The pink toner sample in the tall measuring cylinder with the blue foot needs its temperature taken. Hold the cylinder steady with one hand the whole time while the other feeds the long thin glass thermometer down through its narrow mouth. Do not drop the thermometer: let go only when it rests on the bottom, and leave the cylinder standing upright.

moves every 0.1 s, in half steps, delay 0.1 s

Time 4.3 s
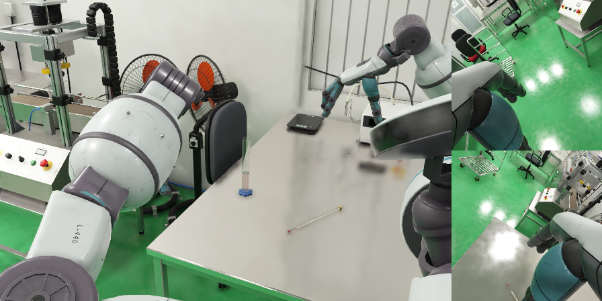C524 R587604541500600499411500545119t521486652i530630654m506630655e693626522 L451610462499600500590501456119t522514652i530370654m506370654e450588341

hold
R495514519497502503500t500503501i500497501m500496500
R488534551495506509500t500507501i500493501m500493500
R483552576492510512500t500510501i500490501m500490500
R482560588492512514500t500510500i500490500m500490500
R480564590491512516500t500510500i500491500m500490500
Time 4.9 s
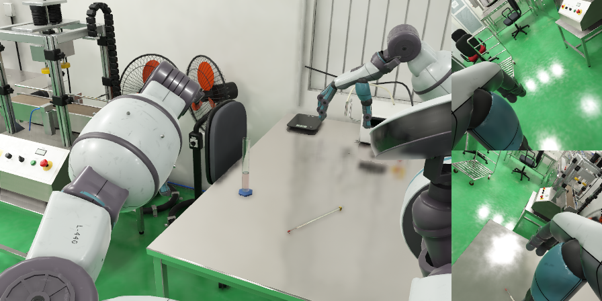C524 R583613555493600494413497550101t522497653i530618655m506619654e696629519 L451610462499600500590501456119t522514652i530370654m506370654e450588341

R480562590493512517500t500510500i500491500m500490500e517510482
R478562589493514517500t500510500i500490500m500489500
R480562590493514517500t500505500i500491500m500495500
R478564589493514519500t500504500i500497500m500495500
R478564589493516519500t500504500i500498500m500496500
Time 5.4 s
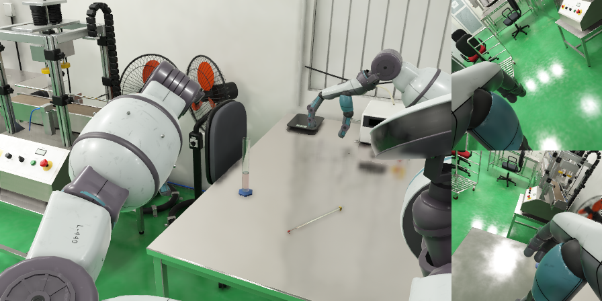C524 R577629578477597487421489560076t522509653i530605655m506607654e697631517 L451610462499600500590501456119t522514652i530370654m506370654e450588341

R478564589493516519500t500506500i500497500m500498500
R478564589492516521500t500501500i500499500m500499500
R478564589492516521500t500502500i500499500m500498500e489504509
R478564589490516520500t500499500m500499500e486500513
R478564589490518522500e481498518
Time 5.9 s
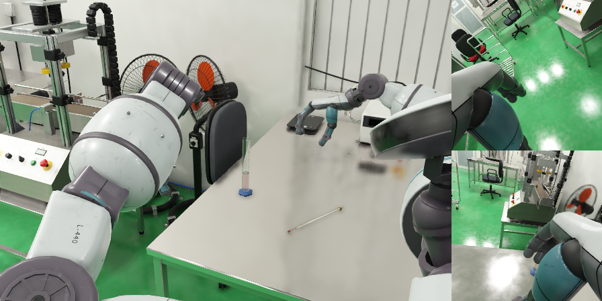C524 R570646600460590482432483571070t522513653i530603655m506603655e693632520 L451610462499600500590501456119t522514652i530370654m506370654e450588341

R476564589490518522500
R477566587490520522500
R475566586489520524500
R475566586489522526500i500501500
R473566586488522528500
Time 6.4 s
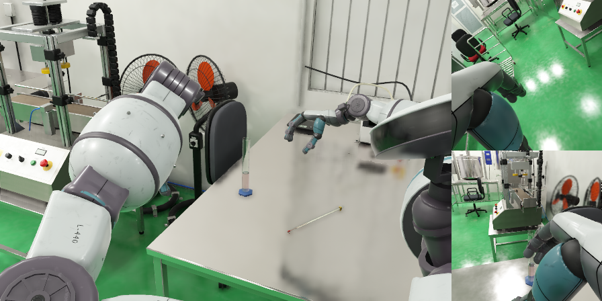C524 R563662623439577481449480583070t522512653i530603655m506603655e685632527 L451610462499600500590501456119t522514652i530370654m506370654e450588341

R476564581486522527500
R478558575487522525500e454498531
R478550565490522522500e460494526
R484538550491518518500
R488528538494516515500
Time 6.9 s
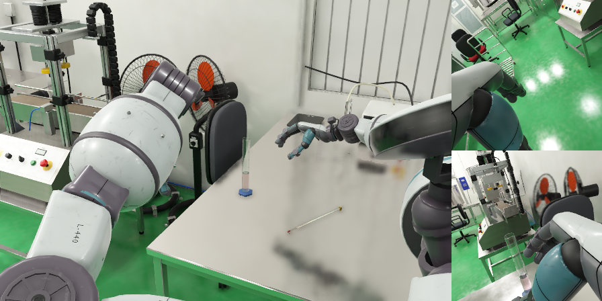C524 R556676641422561484467482593071t522512653i530604655m506603655e674632535 L451610462499600500590501456119t522514652i530370654m506370654e450588341

R489524534494514515500
R489528532492514514500
R489528532491514516500
R487528532491514516500
R487530532491516518500
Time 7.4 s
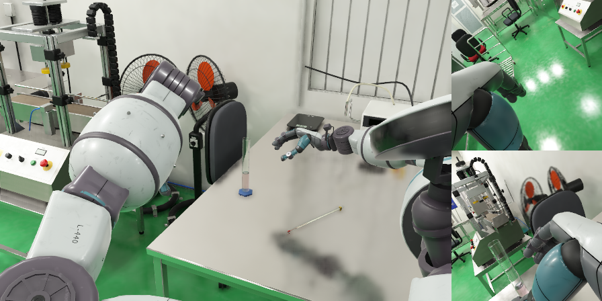C524 R553682649413548490481486597071t522512653i530604655m506603655e666641536 L451610462499600500590501456119t522514652i530370654m506370654e450588341

R484530535488520522500
R481536532487522525500e459584489
R480534530486524527500e457592484
R479534523487522525500e458584480
R476526520488518522500e457568484
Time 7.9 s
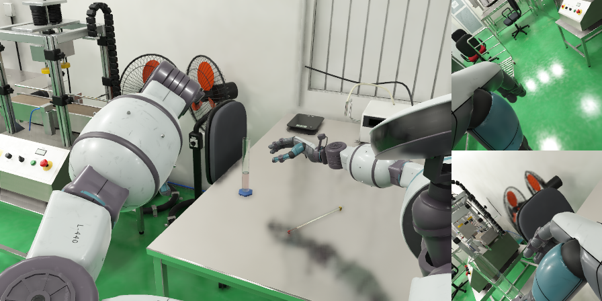C524 R546690659403526503502497600071t522512653i530604655m506603655e656660534 L451610462499600500590501456119t522514652i530370654m506370654e450588341

R475522514491512516500
R486512507
R498504501499504502500
R502498501
hold
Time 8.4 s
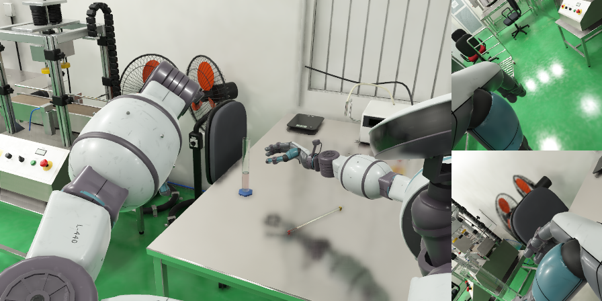C524 R544692660402521506506500600071t522512653i530604655m506603655e651667532 L451610462499600500590501456119t522514652i530370654m506370654e450588341

R490500499t500503500i500498500m500497500
R461502498t500505500i500496500m500495500e474512503
R436504497t500505500i500496500m500495500
R425502501t500504500i500495500m500495500
R429500502t500504500i500495500m500495500 L498500499
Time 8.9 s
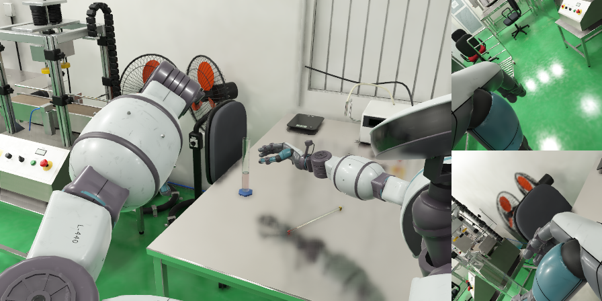C524 R532693660402521506506500600061t522517653i530599655m506597655e643669534 L451610462499600500590501456119t522514652i530370654m506370654e450588341

R441500503t500504500i500495500m500495500
R458500503t500504500i500494500m500495500
R479500501t500504500i500494500m500495500 L502500501
Rt500504500i500494500m500495500
Rt499504500i500494500m500495500
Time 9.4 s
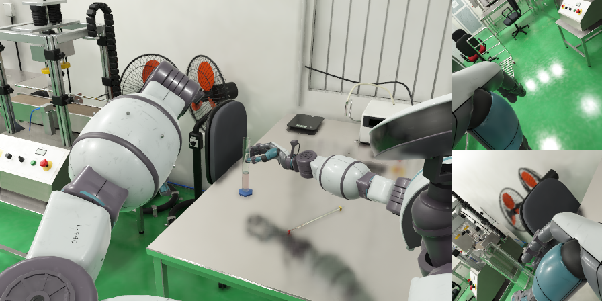C524 R523692660402521506506500600046t522523653i530590655m506589655e636669536 L451610462499600500590501456119t522514652i530370654m506370654e450588341

Rt499504500i500493500m500495500
R500500500t500504500i500493500m500495500
Rt500505500i500493500m500495500 L498500499
Rt500505500i500493500m500495500
Rt500505500i500493500m500495500
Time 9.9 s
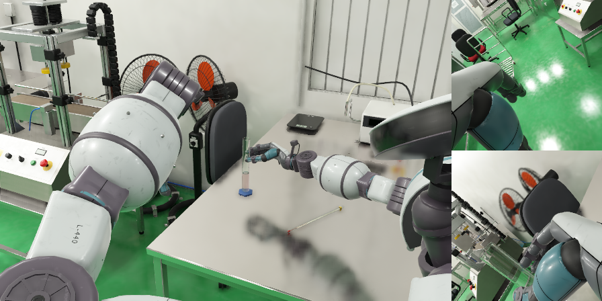C524 R523692660402521506506500600030t521530653i530579655m506581655e636669536 L451610462499600500590501456119t522514652i530370654m506370654e450588341

Rt500505500i500493500m500495500
Rt500500499i500498499m500495500
Rm500495500
Rm500495500
Rt500505499i500496499m500500499
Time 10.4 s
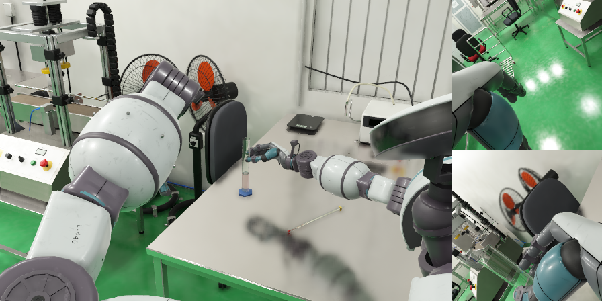C524 R523692660402521506506500600025t521529653i530576655m506574655e636669536 L451610462499600500590501456119t522514652i530370654m506370654e450588341

Rt501510499i500493499m500500499
Rt501514498i500491498m500498498
Rt501513498
Rt501513498i500489497m500497499
hold
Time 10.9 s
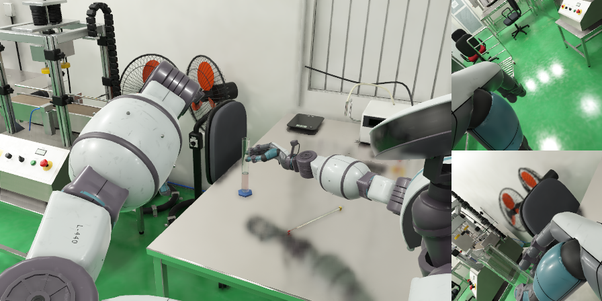C524 R523692660402521506506500600021t521533653i530576655m506573653e636669536 L451610462499600500590501456119t522514652i530370654m506370654e450588341

hold
Rt501512497
hold
hold
R497486487
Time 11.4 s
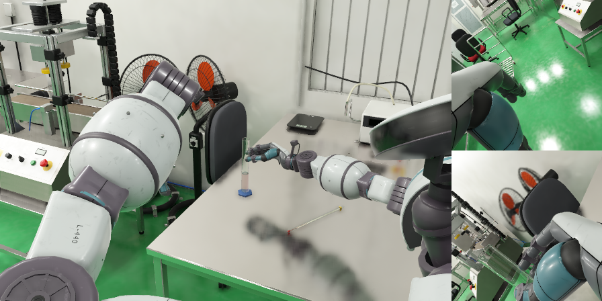C524 R523692660402521506506500600021t521533653i530576656m506573654e636669536 L451610462499600500590501456119t522514652i530370654m506370654e450588341

R495474472
R494468447502496501500
R489474425500492500500
R486482413500492500500 L502500499
R486486413500492500500
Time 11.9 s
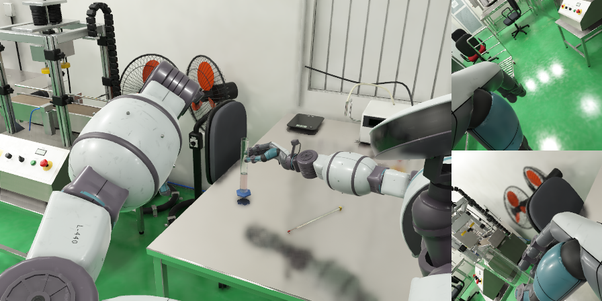C524 R521687645402521504504500600021t520533653i530575656m506573654e651659536 L451610462499600500590501456119t522514652i530370654m506370654e450588341

R487492411
R486490413499494502500
R487492411500492500500t504512497e540482490
R487496411500492500500e536484489
R487496411
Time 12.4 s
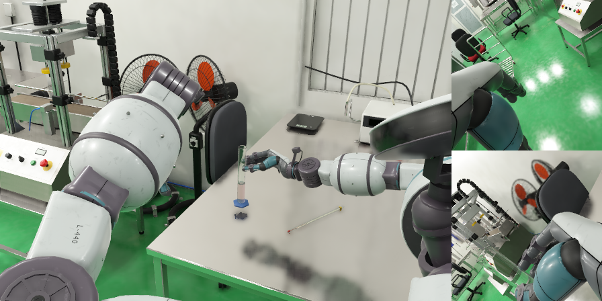C524 R518685622402522499499500600021t521533653i530575656m506573654e663650535 L451610462500600500590501456119t522514652i530370654m506370654e450588341

R487496411499494502500
R487498411499492502500
R487500411500492500500
R487500411500494500500
R487500411500494500500
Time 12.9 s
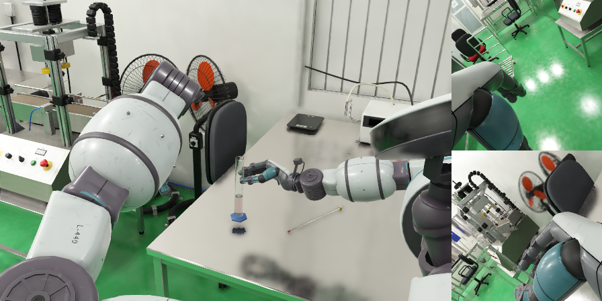C524 R515685596402521495495500600021t521533653i530575656m506573654e669643534 L451610462500600500590501456119t522514652i530370654m506370654e450588341

R489504412500494500500e515502492
R488504414499494502500e513508491
R488508414499492502500e510506492
R486506413500492500500e506508493
R489514418500492500500e506516491
